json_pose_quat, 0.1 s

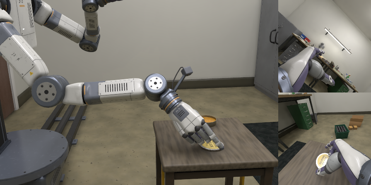R 752 -404 482, 68 8 -73, 12 -99 0, 59, tips 15 -4 124, 15 98 125, 6 43 75, -10 40 66, -21 39 60. L 556 31 941, 63 -77 8, -72 -62 -33, 96, tips 15 12 123, 21 -106 124, 4 -106 125, -13 -107 122, -28 -104 102. Camera 525 -1152 857, 2 96 -29, 100 -3 -3
{"right": {"position": [0.752, -0.404, 0.482], "rotation": [0.021, -0.929, -0.057, -0.365], "gripper": 0.059, "thumb": [0.015, -0.004, 0.124], "index": [0.015, 0.098, 0.125], "middle": [0.006, 0.043, 0.075], "ring": [-0.010, 0.040, 0.066], "little": [-0.021, 0.039, 0.060]}, "left": {"position": [0.556, 0.031, 0.941], "rotation": [0.202, 0.554, -0.389, 0.708], "gripper": 0.096, "thumb": [0.015, 0.012, 0.123], "index": [0.021, -0.106, 0.124], "middle": [0.004, -0.106, 0.125], "ring": [-0.013, -0.107, 0.122], "little": [-0.028, -0.104, 0.102]}}

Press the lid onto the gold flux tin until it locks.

{"right": {"position": [0.752, -0.404, 0.480], "index": [0.014, 0.097, 0.125], "ring": [-0.010, 0.040, 0.065], "little": [-0.021, 0.039, 0.059]}}
